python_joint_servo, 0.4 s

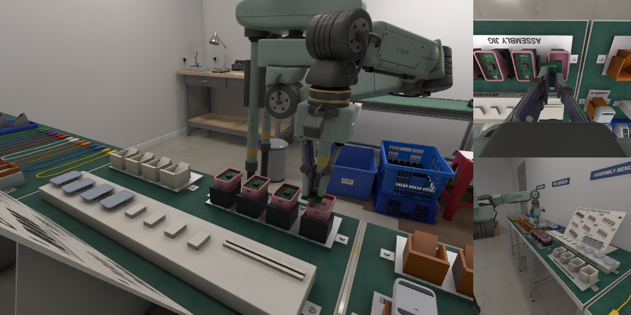R joints -77 105 73 114 70 98 -28, 628 122 79, 1 0 -100, 22 98 0, 11. Torso joints 618. Base. Camera 1068 118 309, -87 -29 -39, -32 95 1
arm.servo_j([-1.344, 1.830, 1.281, 1.989, 1.214, 1.713, -0.489])
arm.gripper.move(0.011)
torso.move(0.618)
base.move(0.000, 0.000, 0.000)

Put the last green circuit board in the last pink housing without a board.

arm.servo_j([-1.394, 1.815, 1.283, 2.013, 1.224, 1.717, -0.458])
arm.gripper.move(0.008)
